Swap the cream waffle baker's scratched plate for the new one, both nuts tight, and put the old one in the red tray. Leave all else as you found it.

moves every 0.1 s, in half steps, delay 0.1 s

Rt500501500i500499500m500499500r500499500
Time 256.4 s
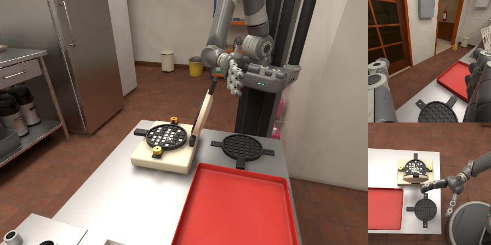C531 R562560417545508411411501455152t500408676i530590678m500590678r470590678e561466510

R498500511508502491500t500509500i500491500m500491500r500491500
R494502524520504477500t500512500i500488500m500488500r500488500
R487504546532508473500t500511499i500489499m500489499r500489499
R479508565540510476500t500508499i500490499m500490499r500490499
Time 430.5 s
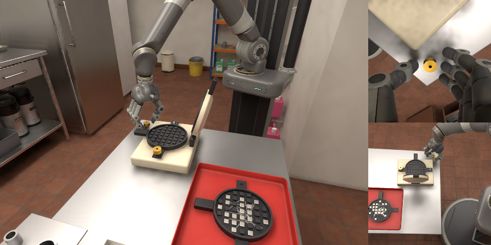C531 R459618450495600497415494448043t500466676i530532678m500532678r470532678e523481490

Rt500504500i500496500m500495500r500496500
Rt500511500i500488500m500488500r500488500
Rt500501500i500499500m500499500r500499500
Rt500504499i500498499m500498499r500498499
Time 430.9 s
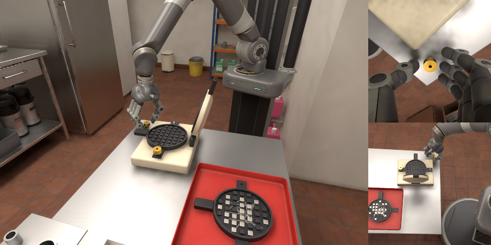C531 R459618450495600497415494448031t500471676i530526678m500525679r470526678e523481490

Rt500504500i500495500m500495499r500495500
Rt500504500i500496500m500494500r500495500
Rt500504500i500496500r500496500
Rt500499500i500501500m500501500r500500499
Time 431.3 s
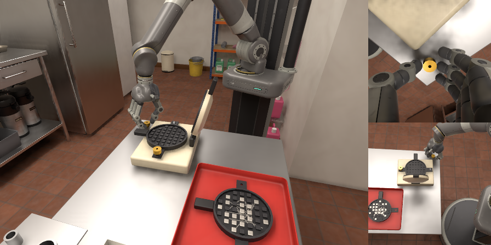C531 R459618450495600497415494448025t500474676i530523678m500523678r470522678e523481490

Rt500502499i500499500m500499499r500499500
Rt500505498i500498499m500497498r500498499
Rt500507498i500497499m500496499r500497500
hold
Ri500498500m500495499r500498500
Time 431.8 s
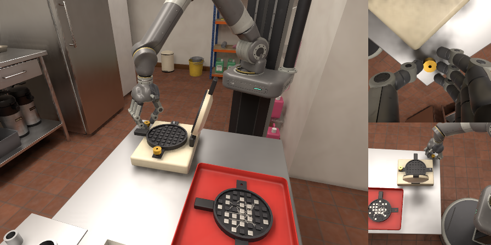C531 R459618450495600497415494448023t500477675i530521677m500524678r470520677e523481490

Ri500498500
Rm500493498r500498499
hold
Ri500499500r500499500
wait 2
Rt500505499
hold
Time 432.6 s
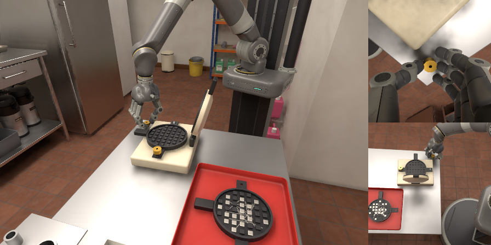C531 R459618450495600497415494448023t500477675i530518677m500524678r470518677e523481490

hold
hold
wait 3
R500496500
R500490500
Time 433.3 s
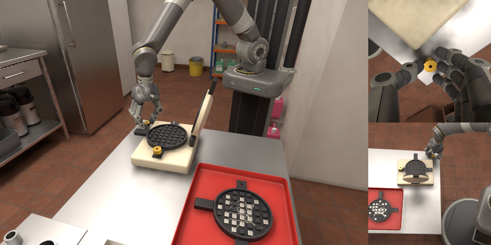C531 R459618450495600497415494448023t500477675i530518677m500524678r470518677e523481490

R500480500e504492511
R500472500500496500500
R503462500500474500500
R507456495500450500500
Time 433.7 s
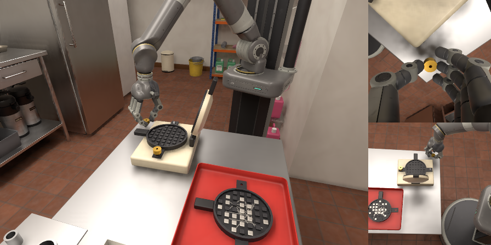C531 R459613450495600496417494445023t500477675i530518677m500524678r470518677e526478493

R513456493501428498500
R517462491501412498500i500499500m500492498r500499500
R524468489498406499500
R531474486498404499500
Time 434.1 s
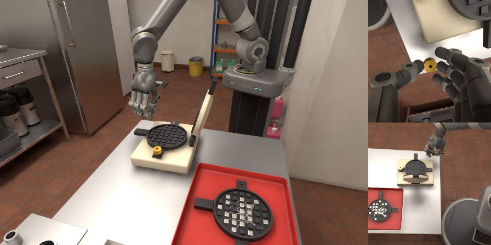C531 R463604448498600494462494408023t500477675i530518677m500524678r470518677e528475500

R536480483500404497500
R539484480500404497500
R539484480500404497500
R536482480500404500500
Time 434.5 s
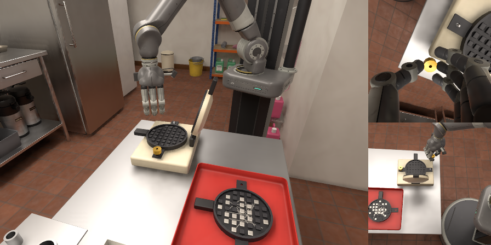C531 R471600444503600494535493407023t500477675i530517677m500523678r470517677e529474504

R534482479498406499500
R537482478500406497500e494504513
R534482479500404497500e493506512
R536482477498404499500e495504506
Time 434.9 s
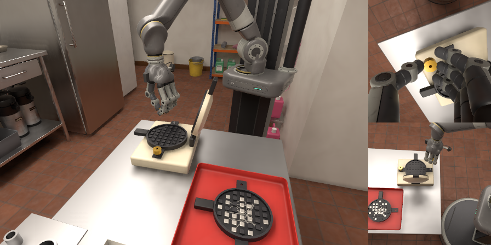C531 R479595439507600498589493455023t500477675i530517677m500523678r470517677e528475506

R537482476498404499500e496502502
R537488478498408499500e494504501
R528504484498422499500e486508499
R519518489500440500500e480514497
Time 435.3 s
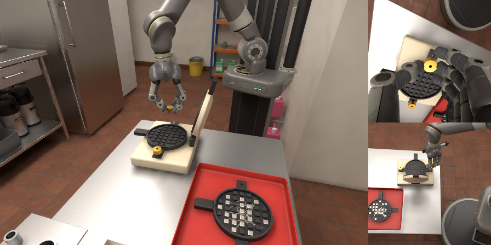C531 R487593435508600502597492525023t500477675i530517677m500523678r470517677e527475507

R508516493500466500500e487510497
hold
hold
hold
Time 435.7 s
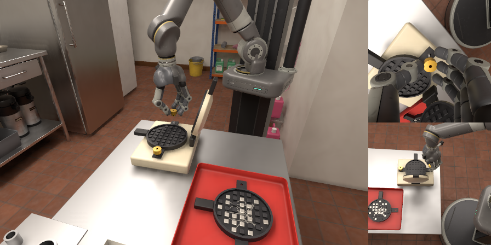C531 R489595434507600504589492545023t500477675i530517677m500523678r470517677e525477506

hold
hold
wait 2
R504514501500498500500
R504528501500496500500
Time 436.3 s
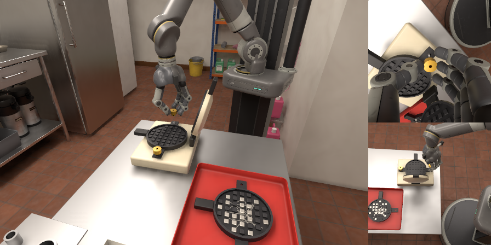C531 R489596434507600504589492545023t500477675i530517677m500523678r470517677e524477506

R502530501
R500524500
R502518501
R502514501
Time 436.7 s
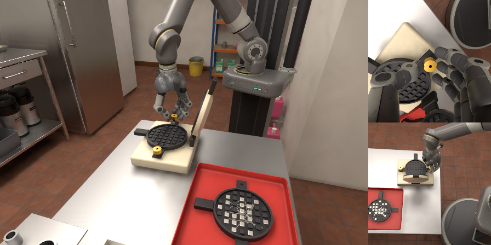C531 R489602434507600504588492546023t500477675i530517677m500523678r470517677e522479505

R500510500499510502500
R500508500499520502500
R500504500500516500500
hold
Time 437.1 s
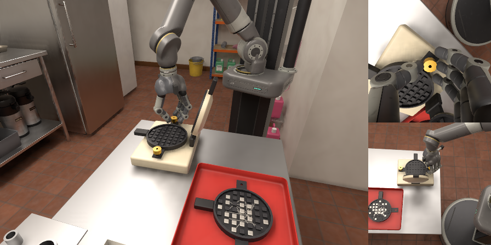C531 R489604434507600503593492537022t500477675i530517677m500523678r470517677e522479505

hold
hold
hold
R500502503500544503500
R500502503501588506500
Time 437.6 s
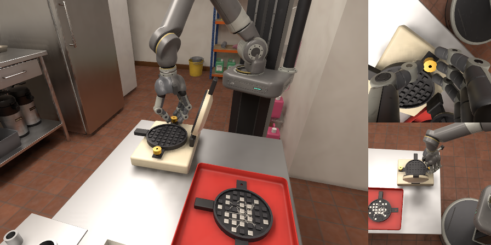C531 R489604434507600502597493524022t500477675i530517677m500523678r470517677e523478504

R500500503500602503500
R500500503499606502500
R500502503500606500500
R502500504500604500500
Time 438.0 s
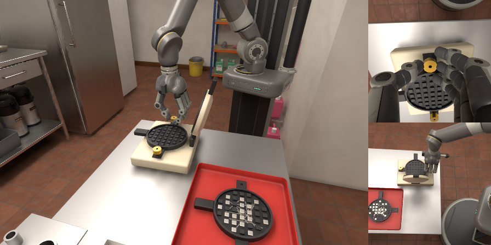C531 R489604434504600497578495438022t500477675i530517677m500523678r470517677e529474501

R502500504500600500500
R503502502502600501500
R502502501502600501500
R503500502500600500500t500505499m500491498
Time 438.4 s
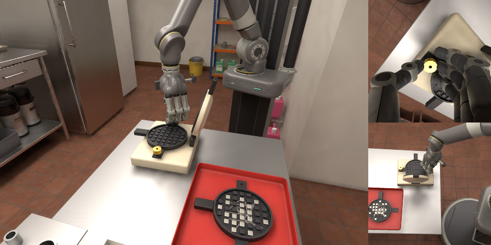C531 R490604435501600495512495401022t500477675i530517677m500523678r470517677e536471497

R504500501500598500500
R503500500500596500500e518494484
R503502500500596500500
R503502500500598500500
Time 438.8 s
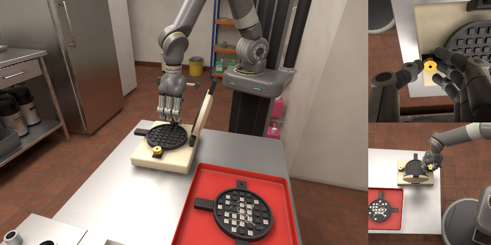C531 R490604435497600496441495420022t500477675i530517677m500523679r470517677e541469493

R504500498500598500500
R504500498501596498500
R501502498501596498500
R501502498502596501500t500504499m500491497r500499500
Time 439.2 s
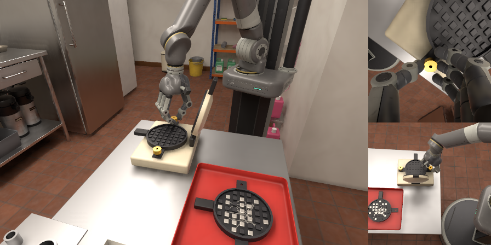C531 R490604434496600499402495482022t500478676i530517677m500523679r470517677e545469488

R502500497502600501500
R501502496500602500500m500492497
R500502497500600500500t500503499
R500500497500600500500m500492498r500501500e503506480
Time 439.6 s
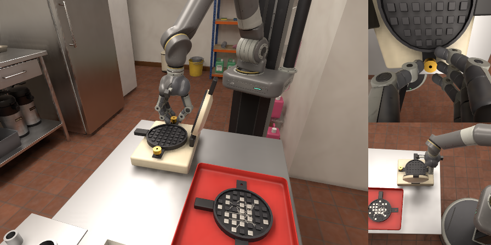C531 R490604434496600502413495548022t500478676i530517677m500523678r470516677e548469482

R500500497500604500500
R498500499500606500500
R498502499500606500500m500491497
R498502499500610500500t500504499
